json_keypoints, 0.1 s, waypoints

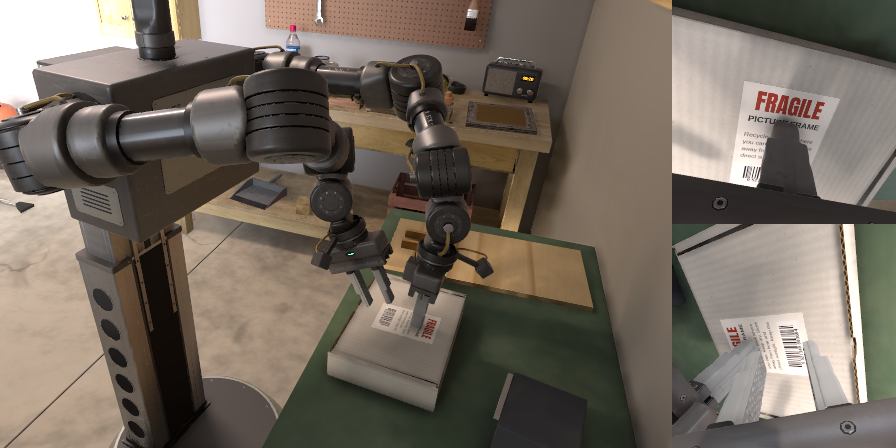R 494 17 964, 47 3 -88, -88 -6 -47, 34. L 568 36 928, -7 -15 -99, 8 -99 14, 0. Base. Camera 726 -652 1525, -38 78 -50, 89 45 4
{"right": {"points": [437.6, 13.2, 1069.7, 517.6, 18.7, 976.4, 470.0, 15.5, 951.1]}, "left": {"points": [577.3, 54.2, 1046.3, 569.3, 26.6, 929.4, 567.7, 46.3, 926.5]}, "base": [0.0, 0.0, 0.000]}

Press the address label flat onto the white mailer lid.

{"right": {"points": [461.9, -117.2, 1110.9, 543.4, -111.7, 1012.1, 458.5, -117.5, 982.8]}, "left": {"points": [565.1, 52.7, 1054.7, 556.4, 25.2, 937.8, 554.8, 44.9, 935.0]}, "base": [0.2, 0.0, 0.000]}
